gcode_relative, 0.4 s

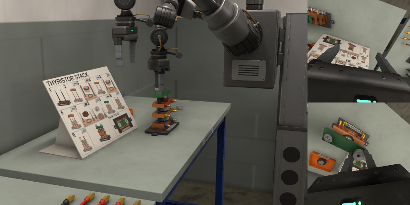R 415 47 191, 0 0 -100, -66 76 0, 33. L 449 311 328, 0 0 -100, 0 100 0, 110. Base. Camera -77 1574 487, 31 -92 -22, -95 -32 0

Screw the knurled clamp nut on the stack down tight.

T1 G91 G1 X-0.8 Y-0.1 Z-0.2 A-0.1 B0.0 C-0.6 S48.2
